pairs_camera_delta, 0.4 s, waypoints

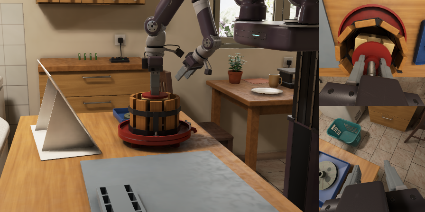R 106 -137 1921, -52 60 61, 66 -17 73, 54. L -16 -54 1473, -1 97 23, -5 -23 97, 34. Base. Camera 465, 1 -97 -23

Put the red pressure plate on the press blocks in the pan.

R: position x=+0 y=+0 z=+0 | L: position x=+0 y=+0 z=-1 rotation rx=+0.0 ry=+0.0 rz=-0.1 grip=+22
